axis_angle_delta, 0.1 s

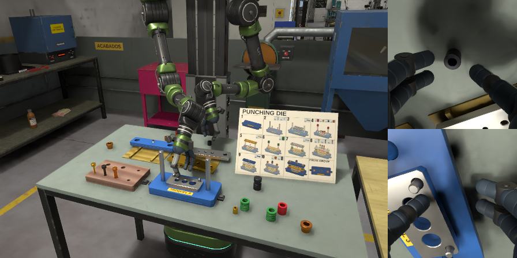R 598 97 939, 6 0 -100, -96 27 -6, 47, tips 0 -32 144, 12 32 147, -12 32 147. L 246 112 933, -5 -7 -100, 61 79 -8, 36, tips 0 27 145, 12 -26 146, -12 -26 146. Base. Camera 1504 453 1540, -87 -29 -40, -31 95 -2

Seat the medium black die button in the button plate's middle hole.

right position: -0.6 -0.3 -2.1; rotation: 0.10 1.00 0.02 3.5; gripper: 5.2; thumb: 0.0 -0.4 0.4; index: 0.0 0.0 0.0; middle: 0.0 0.1 0.0
left position: 0.4 0.0 -1.5; rotation: -0.58 0.61 0.54 0.5; gripper: 2.9; thumb: 0.0 -0.4 0.0; index: 0.0 0.4 0.0; middle: 0.0 0.4 0.0
base: 0.0 0.0 0.0
